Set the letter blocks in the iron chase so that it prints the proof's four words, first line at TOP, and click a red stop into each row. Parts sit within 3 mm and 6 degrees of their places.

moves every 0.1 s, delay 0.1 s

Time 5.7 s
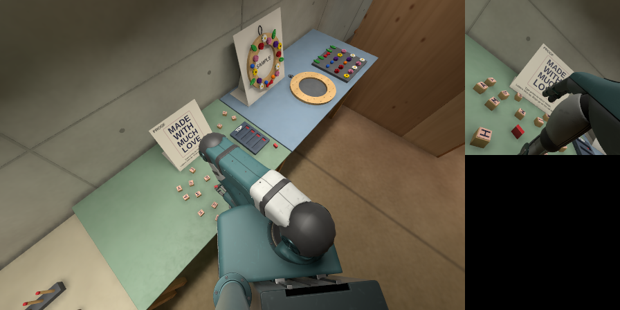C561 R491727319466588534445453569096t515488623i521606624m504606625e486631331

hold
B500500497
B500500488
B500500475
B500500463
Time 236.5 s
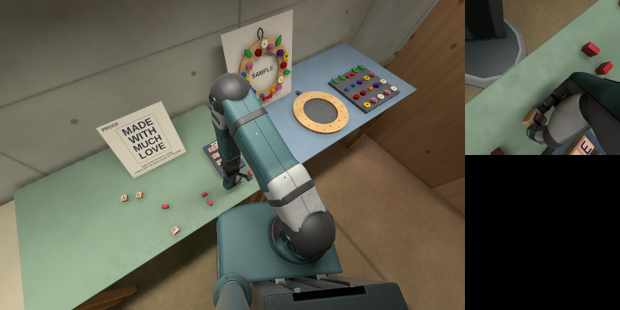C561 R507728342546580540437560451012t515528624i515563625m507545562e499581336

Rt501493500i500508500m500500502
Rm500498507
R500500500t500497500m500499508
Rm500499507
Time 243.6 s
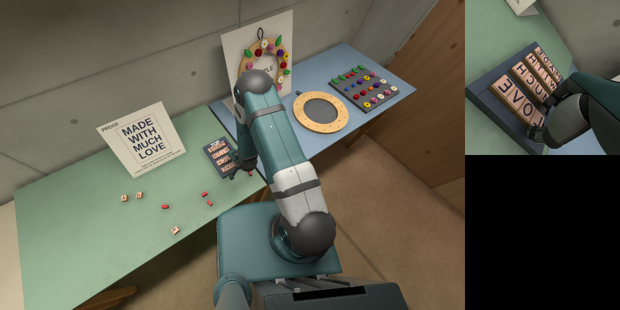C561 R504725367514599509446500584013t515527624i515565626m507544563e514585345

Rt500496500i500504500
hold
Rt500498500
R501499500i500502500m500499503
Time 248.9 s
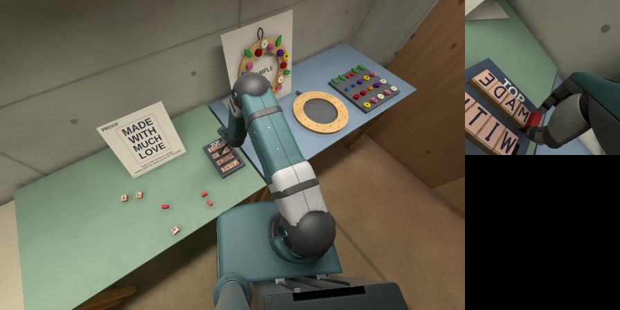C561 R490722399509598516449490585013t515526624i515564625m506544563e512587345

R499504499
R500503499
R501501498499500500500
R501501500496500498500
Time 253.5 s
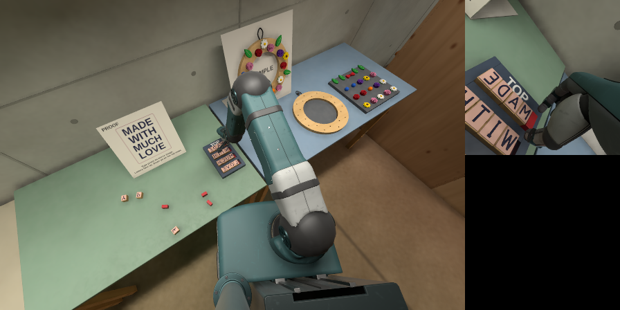C561 R490722398513599509446500584020t515523625i515571626m506544574e512587345

R500507501t500506500i500494500
hold
R499500500i500494500
R499500500t500505500i500499500
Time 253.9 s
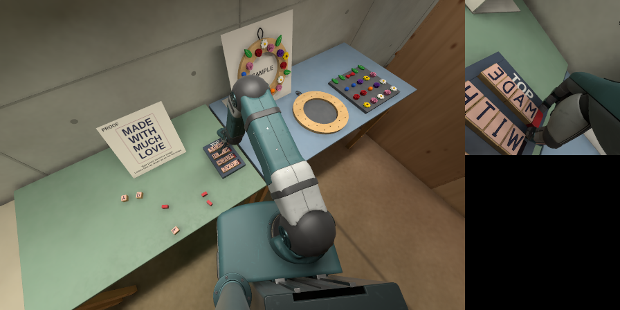C561 R490725398513599509446500584014t515526625i515568626m506544574e512589345

Rt500503499i501495499
Rt500507498i501491498m500500497
Rt501507498
Rt501508498i501491498m500500497
Rm500500497
Rm500500497
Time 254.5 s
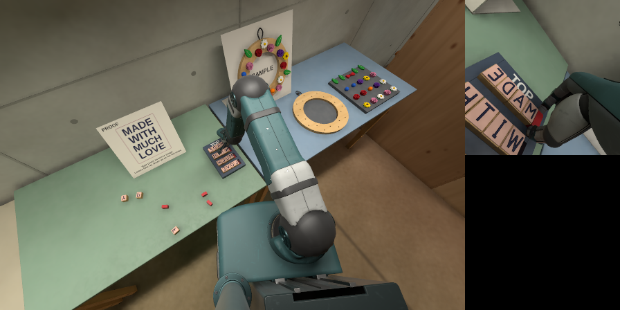C561 R490725398513599509446500584012t515528624i515566626m506544571e511589345

R500498500m500500497
R500497500
Rm500500497
hold
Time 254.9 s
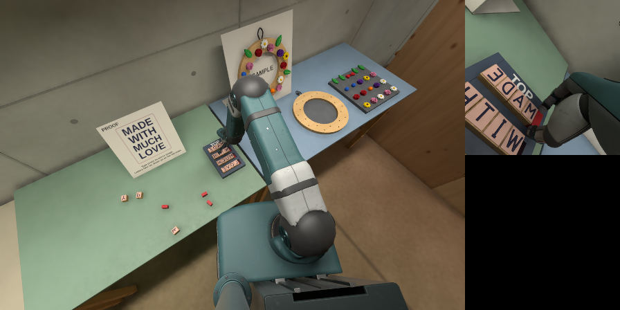C561 R490725398513599509446500584012t515527624i515566626m506544568e512589345

hold
R501499499t500504499i500496499
Rt500501500i500501500m500500501
Rt500498500i500502500
Rt500495500i500504500
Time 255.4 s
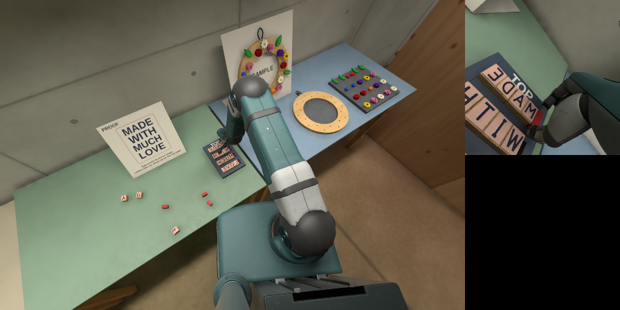C561 R490725398513599509446500584013t515527624i515567626m506544566e512589345

R500500500t500495500i500504500m500500501
hold
Rt500499500m500500504
R500499499i500500499m500500505
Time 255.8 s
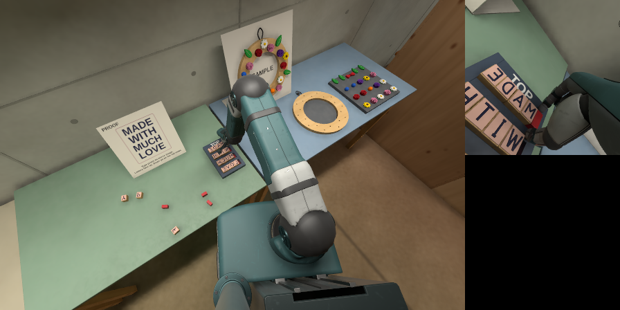C561 R490725398513599509446500584020t515523625i515572626m506544567e512589345

R500494499m500500505
R498487499t500497500i500503500m500500502
R490484495500497500500i500503500m500500502
R480485489500494499500i500502500
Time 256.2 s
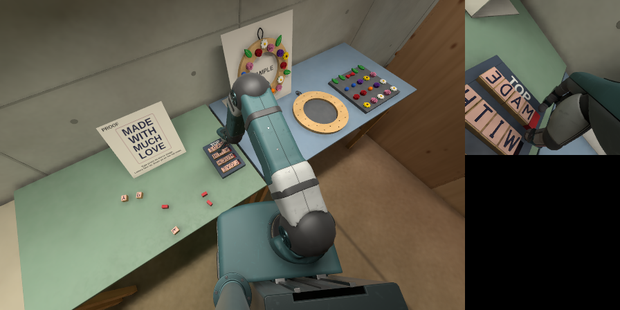C561 R490722398513599509446500584021t515522625i515572625m507544572e512587344

R466491479501490499500m500500502
R455497472501487499500
R451500466501485498500
R450500463501485499500
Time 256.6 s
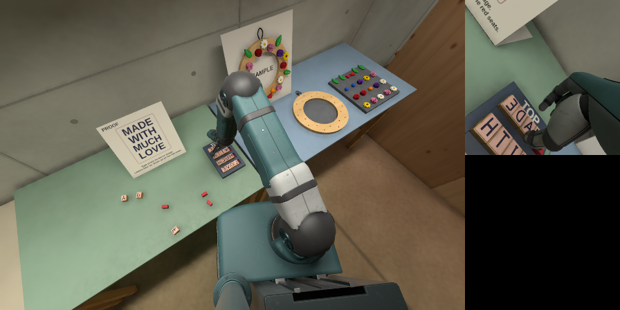C561 R476718390513598512435500576024t515520625i515574625m507544574e504582339

R451500459501485499500
R453500457502484499500
R455500455502484499500
R458501453501485499500
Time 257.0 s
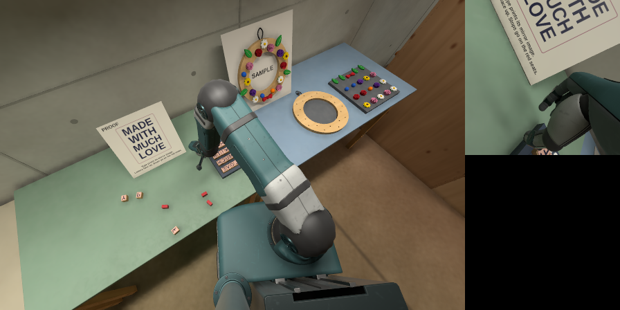C561 R456718373512598517419500558024t515520625i515575625m507544574e491582331

R461500451501485500500
R463500450502485500500
R466500448502485499500
R469501446501484499500
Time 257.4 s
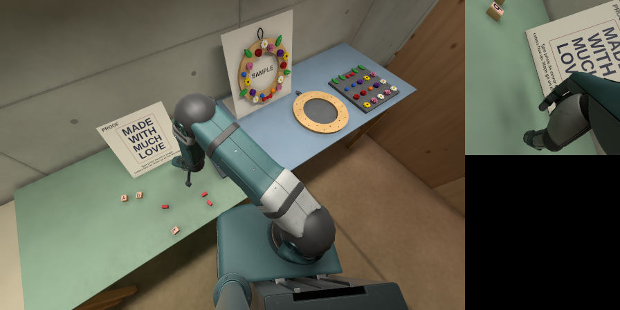C561 R441718356509597522409500541024t515520625i515575625m507544574e480581320

R471500445502485500500
R474500445502485500500
R478500444501485500500
R481501445501485500500
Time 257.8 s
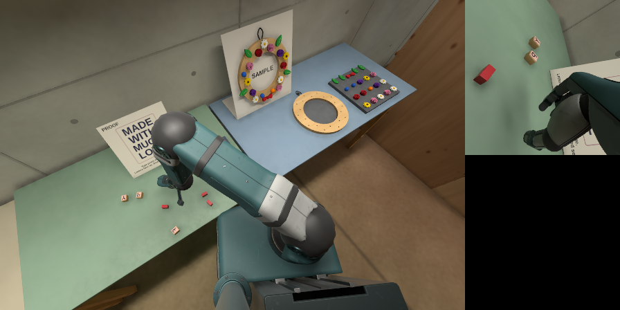C561 R428718334505596526402500518024t515520625i515575625m507544574e471581306

R485505454501488500500
R490510466501491500500
R495513481500495500500
R498514491
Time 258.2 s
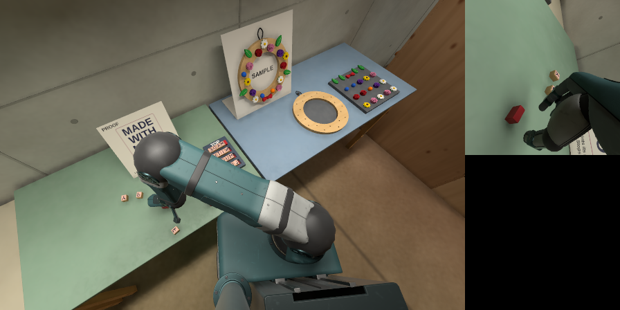C561 R420721312499596529400500497024t515520625i515575625m507544574e465583296

hold
R500503498
R500500499
hold
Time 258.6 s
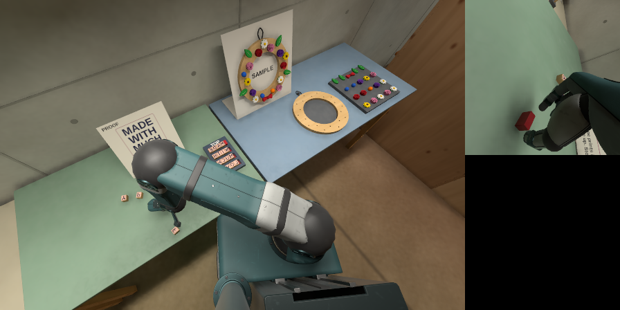C561 R420724310499596529400500496024t515520625i515575625m507544574e464586294

hold
hold
R500506500
R500511500501499500500t500506500i500495500
R500512501
